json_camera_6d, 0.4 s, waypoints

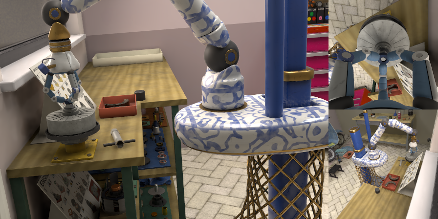R -280 -23 1109, 7 96 29, -65 -17 74, 19, tips 0 -17 132, 15 8 132, -16 9 132. Camera 1225, -7 -96 -28
{"arm": {"position": [-0.280, -0.023, 1.109], "rotation": [-0.758, 0.240, -0.606, -0.648, -0.173, 0.742], "gripper": 0.019, "thumb": [0.000, -0.017, 0.132], "index": [0.015, 0.008, 0.132], "middle": [-0.016, 0.009, 0.132]}}

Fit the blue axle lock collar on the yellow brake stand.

{"arm": {"position": [-0.279, -0.013, 1.112], "rotation": [-0.758, 0.239, -0.606, -0.648, -0.173, 0.742], "gripper": 0.004, "thumb": [0.000, 0.000, 0.120], "index": [-0.009, -0.005, 0.110], "middle": [0.008, -0.004, 0.111]}}
